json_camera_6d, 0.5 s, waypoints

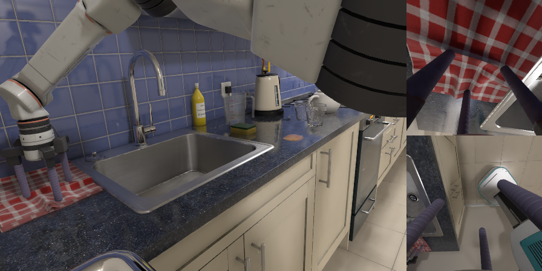R 330 -125 540, 8 96 26, 100 -7 -3, 116. L -383 140 629, 7 96 27, 26 -28 92, 96. Camera 1197, -8 -96 -27
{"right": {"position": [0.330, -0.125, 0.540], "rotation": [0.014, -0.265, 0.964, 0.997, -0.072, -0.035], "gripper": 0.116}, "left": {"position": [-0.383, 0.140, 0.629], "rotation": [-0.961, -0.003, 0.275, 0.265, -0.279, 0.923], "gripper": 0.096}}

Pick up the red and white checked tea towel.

{"right": {"position": [0.330, -0.126, 0.541], "rotation": [0.014, -0.266, 0.964, 0.997, -0.072, -0.035], "gripper": 0.116}, "left": {"position": [-0.381, 0.145, 0.627], "rotation": [-0.961, -0.003, 0.276, 0.266, -0.278, 0.923], "gripper": 0.068}}
